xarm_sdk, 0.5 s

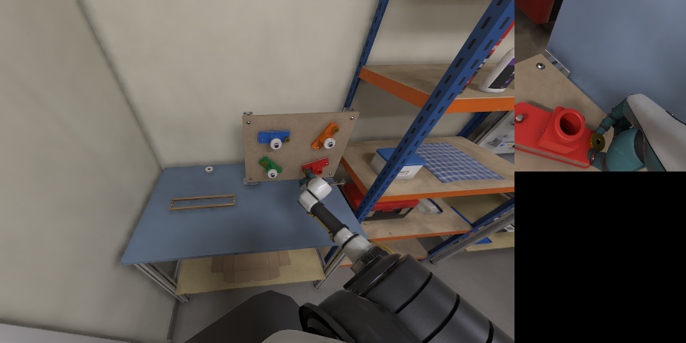R 500 -590 946, 91 -42 0, -6 -14 -99, 9, tips 14 30 124, 15 63 125, 6 45 63, -10 43 56, -22 42 51. Base. Head -30 42. Camera 64 -46 1544, 64 -37 -67, -50 -87 0
arm.set_servo_cartesian([499.7, -590.4, 946.3, -89.8, -8.7, -114.8])
arm.set_gripper_position(78)
arm.move_thumb(14.2, 30.1, 123.9)
arm.move_index(15.5, 63.1, 125.1)
arm.move_middle(6.5, 45.0, 63.0)
arm.move_ring(-10.0, 42.8, 55.9)
arm.move_little(-22.0, 42.0, 51.1)
base.move(0.0, 0.0, 0.0)
head.move(-29.9, 41.9)

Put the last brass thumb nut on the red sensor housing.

arm.set_servo_cartesian([496.7, -588.8, 944.8, -90.3, -2.1, -114.7])
arm.set_gripper_position(0)
arm.move_thumb(19.4, 54.0, 116.0)
arm.move_index(19.3, 41.2, 116.4)
arm.move_middle(6.4, 45.0, 63.1)
arm.move_ring(-10.0, 43.1, 55.6)
arm.move_little(-21.6, 42.0, 51.2)
